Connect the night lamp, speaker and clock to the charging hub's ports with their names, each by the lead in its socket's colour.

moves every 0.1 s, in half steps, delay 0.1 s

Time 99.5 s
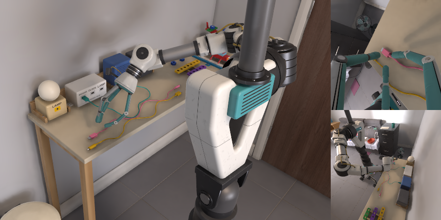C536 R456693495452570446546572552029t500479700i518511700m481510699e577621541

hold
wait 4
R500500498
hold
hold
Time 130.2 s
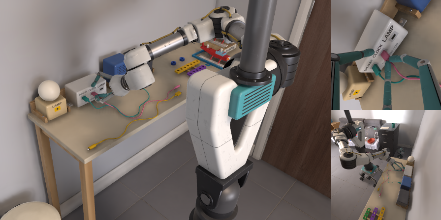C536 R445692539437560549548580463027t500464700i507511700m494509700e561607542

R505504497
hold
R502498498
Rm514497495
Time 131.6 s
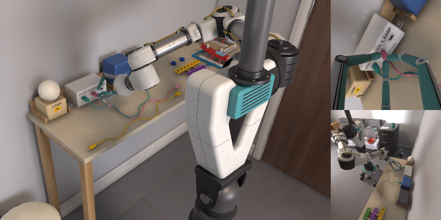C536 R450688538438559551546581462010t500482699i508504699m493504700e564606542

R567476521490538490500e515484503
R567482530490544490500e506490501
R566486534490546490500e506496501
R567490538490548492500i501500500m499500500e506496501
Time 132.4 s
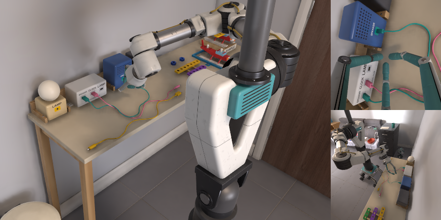C536 R475685549472571565528571435014t500486700i512507699m488507700e568603543

R567494540493548497500
R567496542493546497500
R567498542496546499500
R567500540498546498500
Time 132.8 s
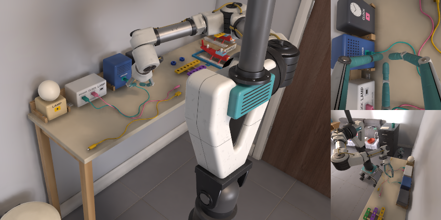C536 R487684556490574567511568427014t500486700i512507699m488507700e570603543

R567502540500548500500
R565504540500548500500e515508501
R565506540502548500500e510506500
R565508540504546499500
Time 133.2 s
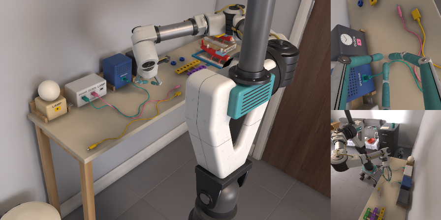C536 R499685563508574566491567426014t500486700i512507699m488507700e573605544

R565512540505546497500
R565516540505546497500
R565518542505548497500
R561522541507548496500
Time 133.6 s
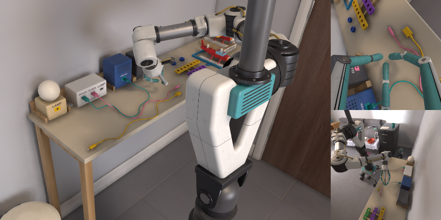C536 R511688570526573564473569432014t500486700i512507699m488507700e574606543

R556526538507546496500e487512498
R543530532507540496500e475504499
R529528525507532496500e471502498
R515520515505522497500
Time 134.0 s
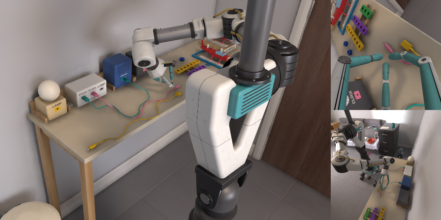C536 R520692576542570558459572443014t500486700i512507699m488507700e573608543

hold
hold
hold
hold
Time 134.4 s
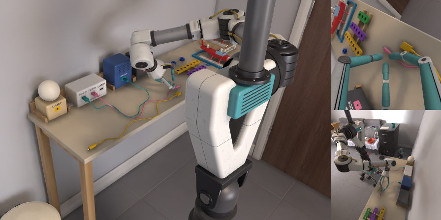C536 R522694577547568556456573448014t500486700i512507699m488507700e570609543

R505502503500508500500
R508506509500518502500
R511510512500530502500
R511512512500538500500
R511514512500542500500
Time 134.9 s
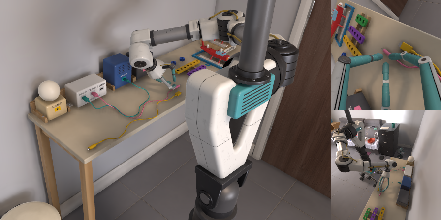C536 R523695579551569552452573451014t500486700i512507699m488507700e568610543

R508516511500542500500
R508518511500538500500
R508518509500532502500
R505520505500522502500
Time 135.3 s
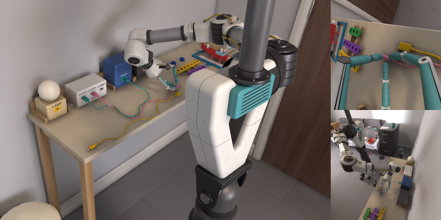C536 R526698580562569538442573464014t500486700i512507699m488507700e563614541

R503518504500510502500
R500512500500494500500
R496506501500482500500
R496500501500472500500
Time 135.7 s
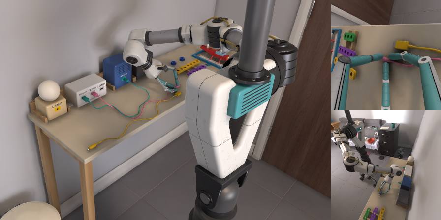C536 R526702581565569533438572469014t500486700i512506699m488506699e561616540

R496500503500470500500
R498502502500478500500m499502501
R498502500500486500500i499503501m498503501
hold
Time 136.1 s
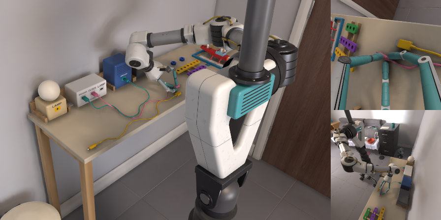C536 R525702582559569542444572460013t500486700i513505699m490505699e564615541

Ri499504501m497504501
Ri499505501m496505501
Ri499506501
Rm496506502
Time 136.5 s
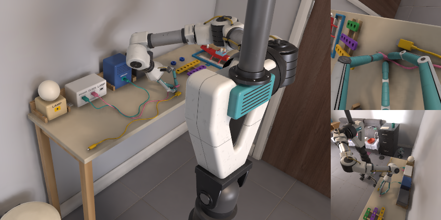C536 R525702582558569543445573458013t500486700i512504699m489505698e564615541

Ri499507501
Rt500487500i481493494m517492495
Ri480492494m518491495
Ri486494496m515493496
Ri489500497m512500497
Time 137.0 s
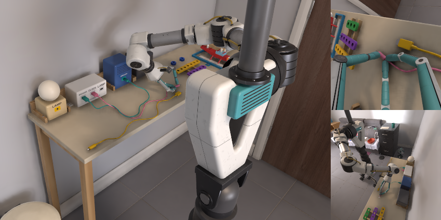C536 R525703582558569543445572458012t500476700i506501698m493501698e564615541

Ri490502497m511502498
Ri489501497
hold
hold
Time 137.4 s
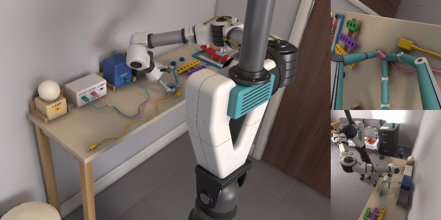C536 R525703582558569543445572458014t500473700i506502699m493501699e564615541

hold
hold
R500496498t500506500i500502501m501502500
R500494498t500511500
Rt500508500i499501500m502501500
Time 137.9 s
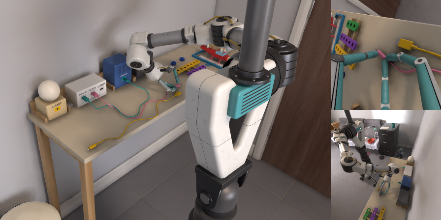C536 R525703582558569543445572458013t500475700i507502699m493501699e564615541

R502496498t500507500i505505500m495505500
R502500498i506505500m494506500
R502502498i506505500
Ri505505500m495505500
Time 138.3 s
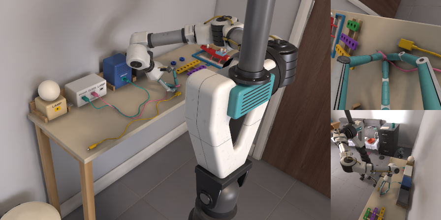C536 R525702582558569543445572458011t500486700i510505699m490504699e564615541

Rm495505501
Ri505505501m495506501
Ri504506502m495506502
Ri504506503m495507502
Ri504506503m495507503
R502502498
R506500501i504507503
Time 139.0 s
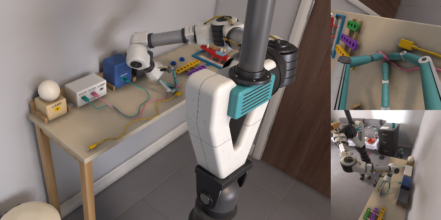C536 R525702582558569543445573459013t500486700i512505698m488505698e564615541

Ri505507503m495507503
R506504501i505507503m495507503
R506506501
Ri505506503
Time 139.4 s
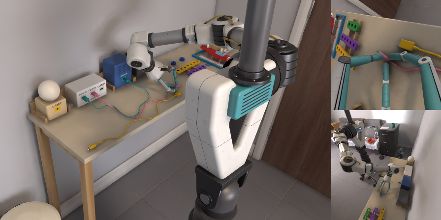C536 R526702582558569543445572458014t500486700i511507699m488507699e565615541

hold
Rm495506503
hold
Ri506506503
Rt500487500i488493497m513493497
Ri482489494m519489494
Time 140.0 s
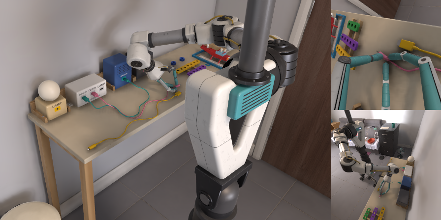C536 R526702582558569543445572458014t500486700i512507699m488507699e565615541

Rm517491495
Ri488498497m511498497
Ri490502498m510501498
Ri490501498
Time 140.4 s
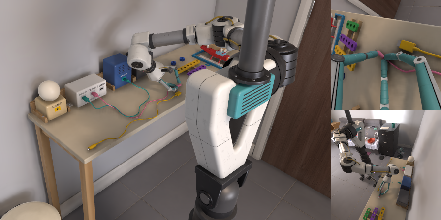C536 R526703583558569543445572458013t500473700i506499699m494500698e565615541

Ri489499497m511498497
hold
hold
hold
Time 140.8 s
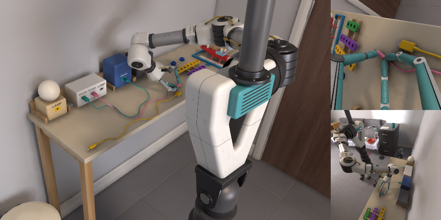C536 R526703583558569543445572458013t500473700i506500699m494500699e565615541

R499488496
R499478496500498500500
R501470496500490502500
R502466498499482504500
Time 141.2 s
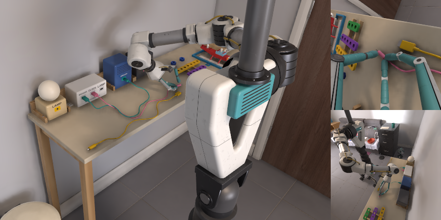C536 R526701583558569544445572458013t500473700i506500699m494500699e565615541

R504466497495470505500
R504466497493462507500
R501466496491456506500
R499466496491454506500
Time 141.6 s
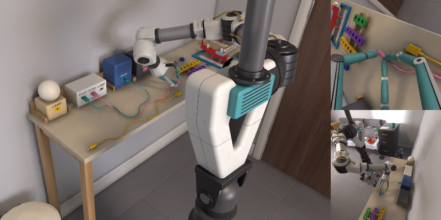C536 R526696583547572551451569448013t500473700i506500699m494500699e573610543

R497468496491452506500
R495468497493452505500e572466502
R494468499493452504500
R492468500493452504500
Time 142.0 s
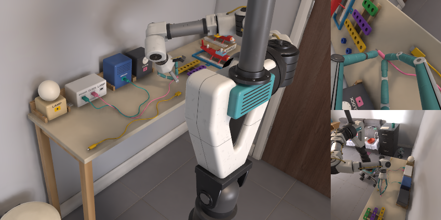C536 R524692583530576558465565433013t500473700i506500699m494500699e584605544

R492470502494452501500
R490472502494452501500
R488474502496452501500
R486476503496452501500
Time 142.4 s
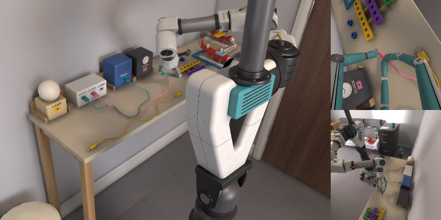C536 R522688584514578561484562423013t500473700i506500699m494500699e595601543

R485480505498452502500
R483482505500452502500
R481492506502452502500
R479500506504452501500
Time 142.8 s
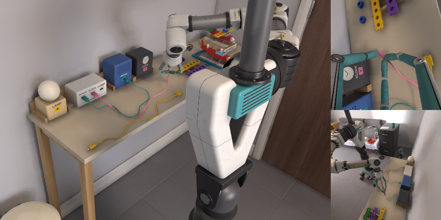C536 R518685586496579561504561421013t500473700i506500699m494500699e604599541

R481508508504452501500e546496487
R483512507504452501500
R483512507507452503500
R484512509507452503500
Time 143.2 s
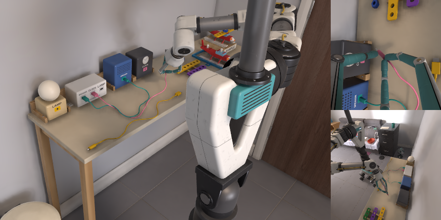C536 R514686587480578560525563427013t500473700i506500699m494500699e611599539

R484514511507452505500
R484514513507452505500
R485514515509452506500
R485512515509452506500
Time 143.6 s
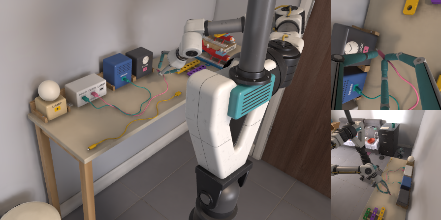C536 R510689589463575555542566438013t500473700i506500699m494500699e618600537

R485510517508458509500
R483508518505464507500
R481506516
R481504516503488504500
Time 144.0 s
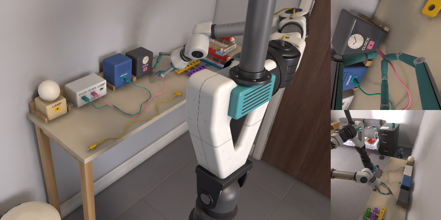C536 R506691592448571548552570452013t500473700i506500699m494500699e622601535

R484504509
hold
hold
hold
